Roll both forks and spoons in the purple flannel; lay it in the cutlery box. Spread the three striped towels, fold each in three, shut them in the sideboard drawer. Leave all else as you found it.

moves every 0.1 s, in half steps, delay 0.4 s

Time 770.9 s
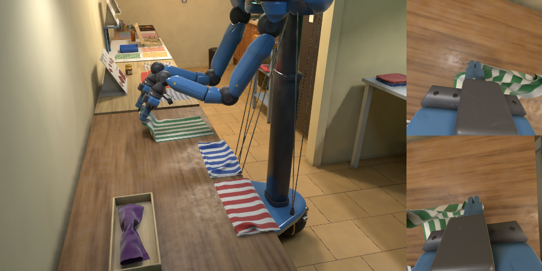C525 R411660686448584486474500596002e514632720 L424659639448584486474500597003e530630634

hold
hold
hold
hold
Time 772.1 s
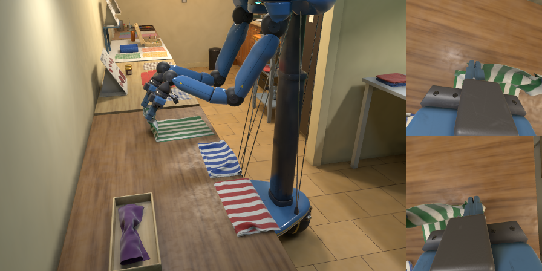C525 R419660688449585486474500596002e521632722 L432660641448584487474499597003e538631636

hold
hold
hold
hold
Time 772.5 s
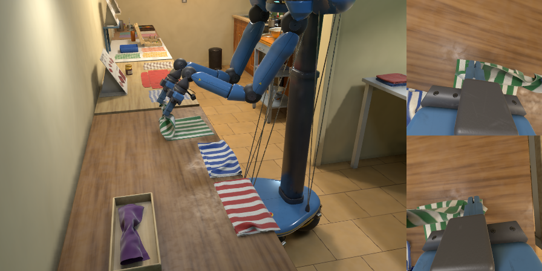C525 R438658694447584485474500596002e539632727 L451658647447583486474499597003e556631641

L510492503
hold
hold
hold
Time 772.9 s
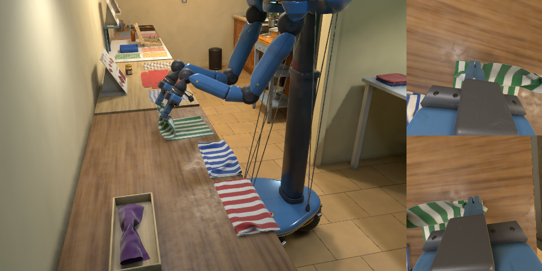C525 R435660693448584486474500596002e539632728 L449660646448584486474499597003e556631642

hold
hold
hold
hold
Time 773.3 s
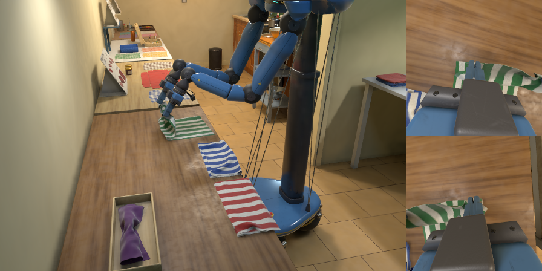C525 R437659694448584486474500596002e540632728 L450659647447584486474499597003e557631642

hold
hold
hold
hold
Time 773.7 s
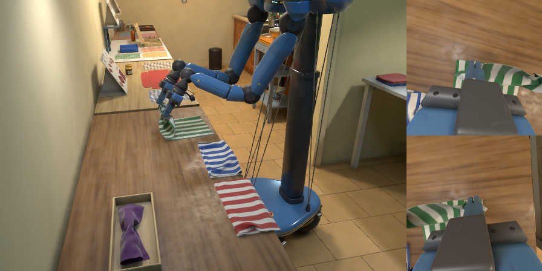C525 R437659694448584486474500596002e539632728 L450659647447584486474499597003e557631642

hold
hold
hold
hold
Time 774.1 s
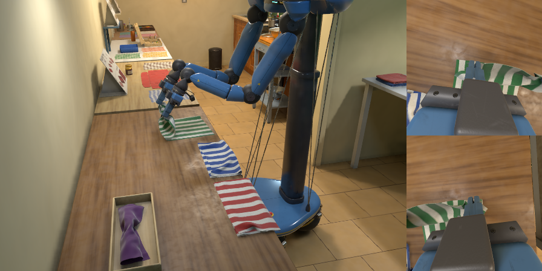C525 R436659694448584486474500596002e539632728 L449659647447584486474499597003e557631642

R502492501 L503492500
R505482504500500503500 L506482502499500502500
R512468507498500506500 L514470505498500506500
R518456509497500508500 L519456504498500509500
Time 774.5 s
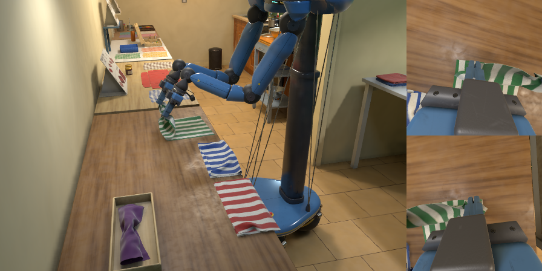C525 R436659694448584486474500596002e539632728 L450659647447584486474499597003e557631642

R522444511497500510500 L524444505497500510500
R523438512497500510500 L527438508496500509500
R525438514497500510500 L528436509496500509500
R526438512497500510500 L528438509497500510500
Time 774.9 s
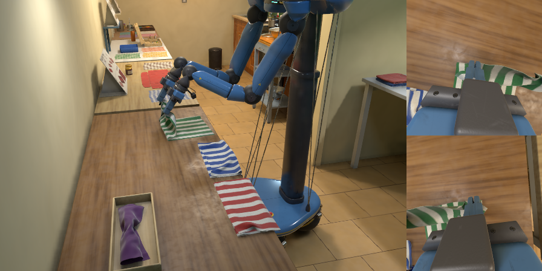C525 R438654695445582485474500596002e541633728 L452654647445582486474499597003e558632642

R526432509497500510500 L527434508497498510500
R527428508497500510500 L527428508497500510500
R528428509497500510500 L528428509497500510500
R531432508497500510500 L530432510496500512500
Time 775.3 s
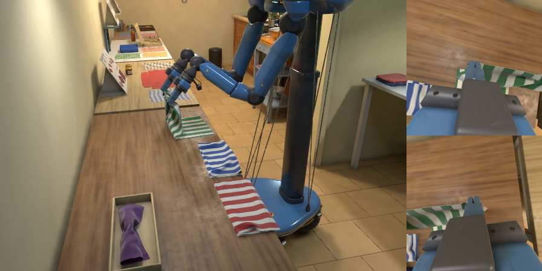C525 R444640697439577483474500596002e545635730 L458640649438577484474500597003e562633643

R534446511497500510500 L534446511496500512500
R540462513497500510500 L539462512496500509500
R551476516497500510500 L551476516497500508500
R560488517497500508500 L561488518497498508500
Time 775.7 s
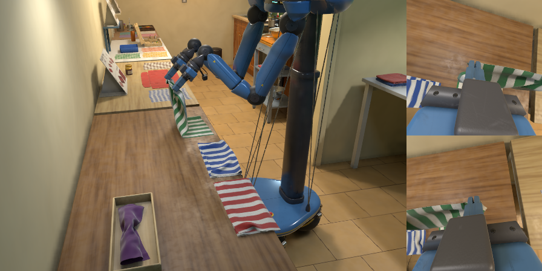C525 R451623700432571481474500596002e546635730 L465623651431570482474500597003e564634645

R561504518 L561504518
R557520518 L555520516500500500500
R549538514501500498500 L549538514502500497500
R545552514502500497500 L546552515501500496500
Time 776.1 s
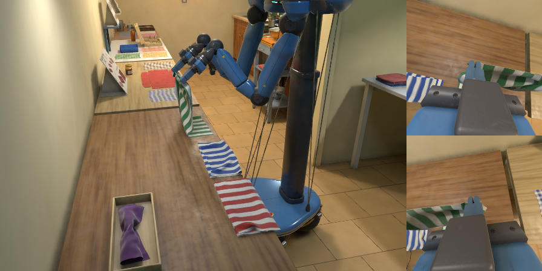C525 R460617702427565480474500596002e552637732 L474617654427565480474500597003e568635646

R546558515501500496500 L546558515501500496500
R548556516501500496500 L546558515
R546554515501500496500 L546554515501500496500
R548552513502500494500 L546552515502500494500
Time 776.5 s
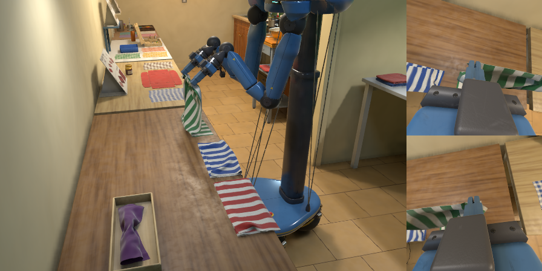C525 R474625706427566480474500596002e571641739 L488625658427566480474500596003e583639642

R546550515502500494500 L548550513502500494500
R545550514501500496500 L545550514502502494500
R540546513501500496500 L540546513502502494500
R534538511501500496500 L536538509501500496500
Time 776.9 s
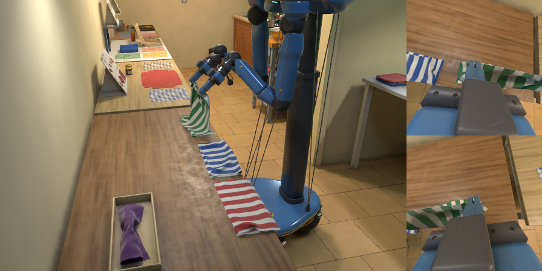C525 R483635709429568481474500596002e584640744 L497635661429568481474500596003e593641638

R525528506501500496500 L524526508501500496500
R515516504 L514516505
R506508502 L506508502
hold
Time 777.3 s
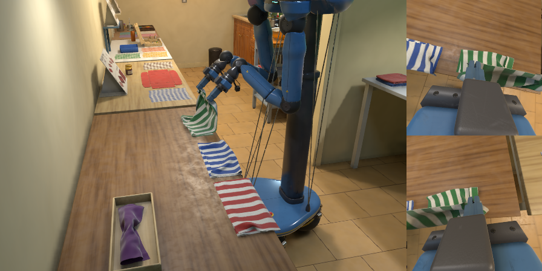C525 R492646712432571481474500597002e599637750 L507646664432571482474500597003e602641631

hold
hold
hold
hold
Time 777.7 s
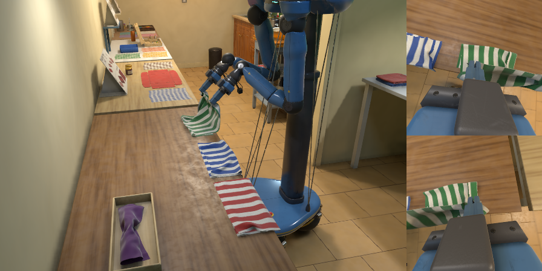C525 R495649713433572482474500597002e604635752 L509649664433572482474500597003e605640629

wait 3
R496502499501500498500 L496504499
R490508497502500497500 L490508497501500498500
R482516494502500494500 L480516493502500494500
R473524492502500491500 L474524491503500490500
R467530490503500490500 L468530489504500488500
R463534490504500488500 L464534488504500488500
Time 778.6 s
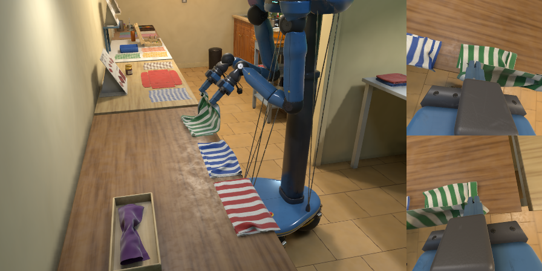C525 R494650713434573482474500597002e602636751 L508650664433572482474500597003e605640629

R463536490504500488500 L464536488504500488500
R466536489502500487500 L466536489502500487500
R466538489502500487500 L467538490502500487500
R467538490504500488500 L467538490503500490500
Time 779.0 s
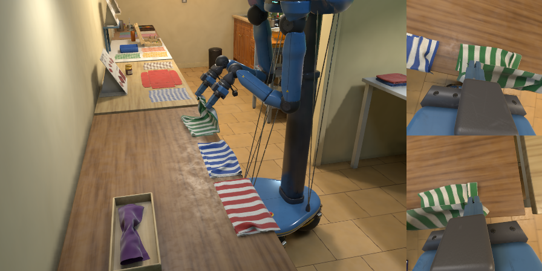C525 R487657711440578484474500597002e592639747 L501657662440578484474500597003e600641633

R467538490504500488500 L467538488503500490500
R466538489504500488500 L467538488504500488500
R464540488503500490500 L464540488503500490500
R464540488502500491500 L463540490502500491500
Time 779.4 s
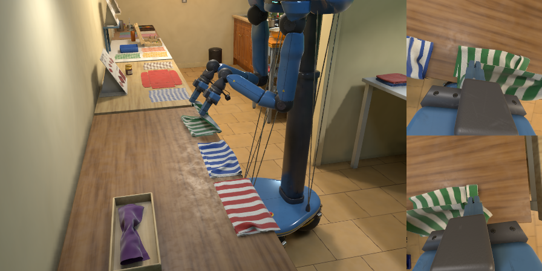C525 R479665708448584486474500597002e582640743 L494665660448584486474500597003e594641637

R467538490503500492500 L467538490503500492500
R472534491502498494500 L472534491502500494500
R478530493501498496500 L478528493501500496500
R482524494501500496500 L482524494501500496500
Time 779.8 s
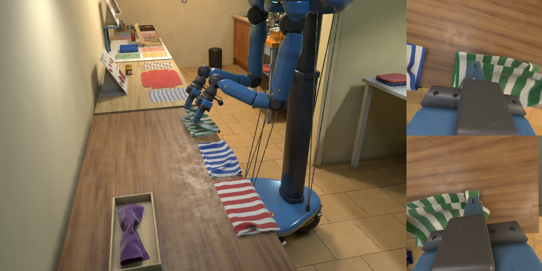C525 R472673706454588488474500597002e574641740 L486674657454588487474500597003e588640638

R486520495 L485520496
R488520496501500498500 L488518496501500498500
R491516498501500498500 L492516497
R496512499500500497500 L494510498500500497500
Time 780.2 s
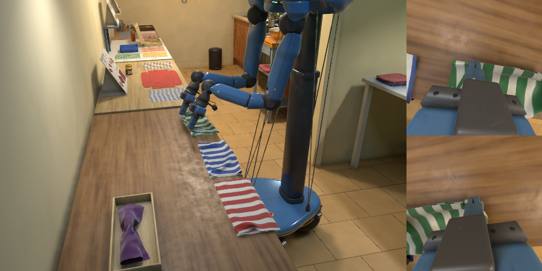C525 R466682704459590489474500596002e565640737 L480682655459590489474500597003e580639640

R498512499500500497500 L497506498
L498504499501500498500
R498512499501500498500
hold
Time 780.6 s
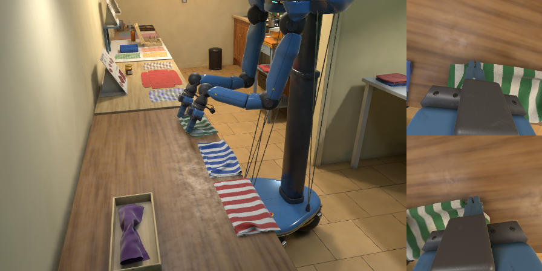C525 R464684703460591489474500596002e563640736 L478685655460591489474500597003e579639640

R500510500
hold
R499512502500500500540 L498502499500500500540
R499510502500500500540 L500502497500500500540
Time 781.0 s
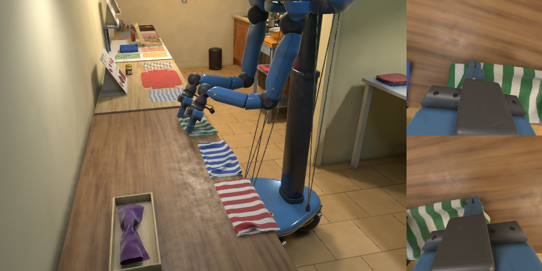C525 R464684703461591489474500597002e562639736 L478685655461591490474500597003e578638640

R499508504501500498540 L501502496498500499540
R497508508501500498540 L500504493498500499540
R497506510500500500530 L500502490500500500540
R499506512 L502502487
R499506512 L502502487
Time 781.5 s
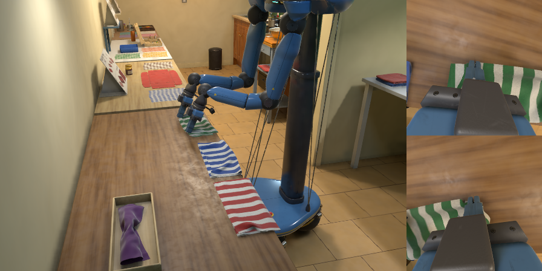C525 R464684704460591489474500597008e562640736 L478685654460591490474500596003e578638640

R498506513 L502502487
R496506512 L502504487
R497506510 L503504490
R498504509 L503502492
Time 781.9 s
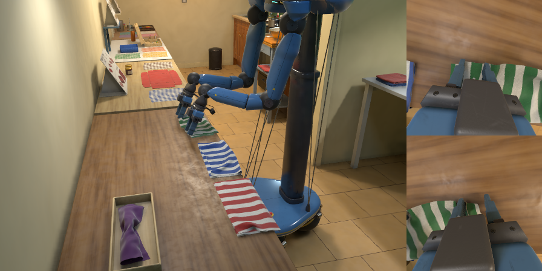C525 R463684706460591488474501596045e562640736 L478685652461591489474500597045e579639640

hold
hold
hold
hold
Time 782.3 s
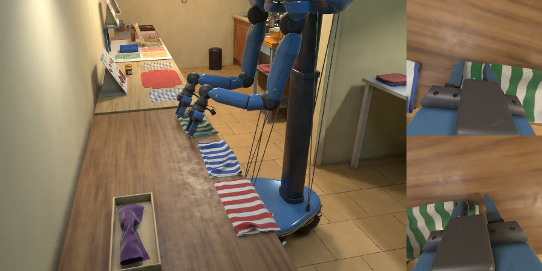C525 R462684708460591488474501596046e562640737 L479685650460591489474500597045e580639639

R499496502 L500496500
R499488502 L500488500
R502474501 L500474500
R504460501501500498500 L503462500
R512456504502500497500 L511458506501500498500
R520458507501500496500 L519458512501500496500
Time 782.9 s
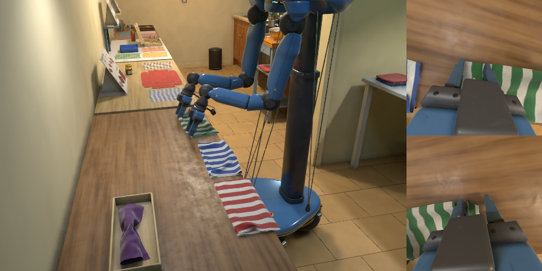C525 R462684708461591489474501596045e561640737 L479685650461591489474500596046e580639639

R532464511502500494500 L531458518500500493500
R544468515502500494500 L542462524503500492500
R548474516502500494500 L548472526503500492500
R551480516503500492500 L550478527500500493500
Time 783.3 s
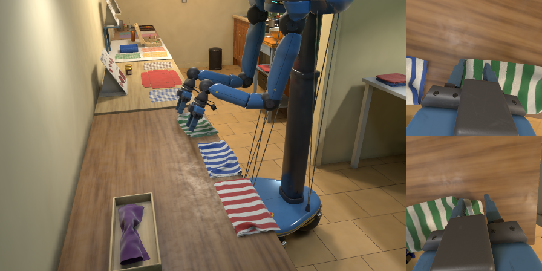C525 R463676709462592490474500597045e561639736 L480678650461592490474500597046e580639639

R551486516503500492500 L548484526500500493500
R551490516502500494500 L548488526502500494500
R548492516501500496500 L545492524502500494500
R543494512501500496500 L541496518
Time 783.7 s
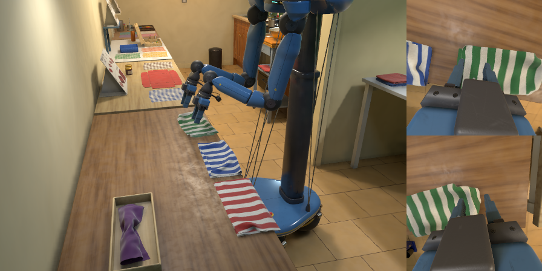C525 R473669712466594491474500597045e567640738 L490669656466594491474500597046e583640639

R531498508501500496500 L529498514502500497500
R518500506 L518498509
R508500503
L502500501
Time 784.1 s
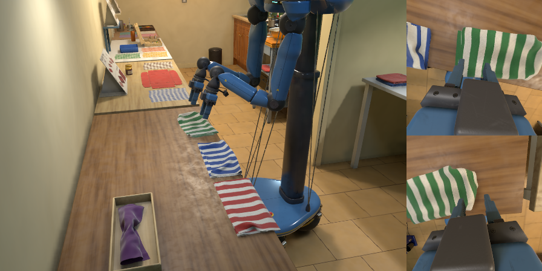C525 R483666715470595492474500596045e573641740 L500666660470595492474500597046e587640639

hold
hold
L494500498
L486502495
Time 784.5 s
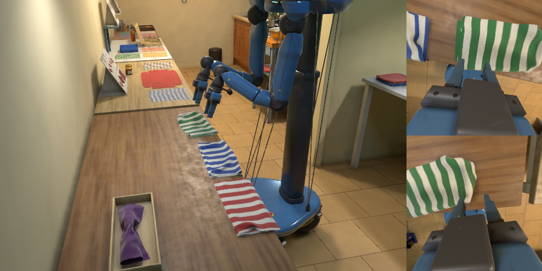C525 R488666717471595492474500596045e576641741 L504666663471596493474500597046e589640638

L474504491
L464506488500498497500
L455510484
L450514483
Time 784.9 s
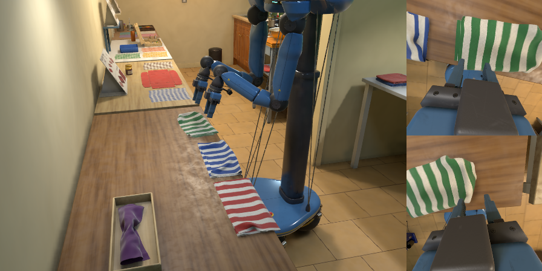C525 R488666717471596492474500596045e576641741 L504666662471596493474500597046e589640638

L450516483
L452518484500498500500
L453520482
L453522482
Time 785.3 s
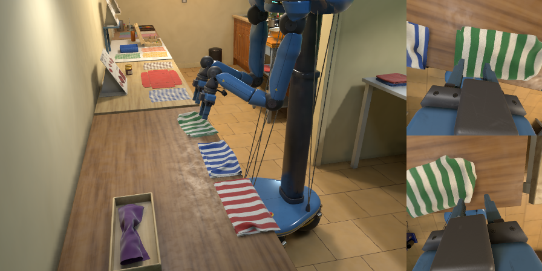C525 R488666717471596492474500596045e576641741 L496668660473596492473500596046e583639640

L452528484
L455534484
L470532487500500500500
L485526494
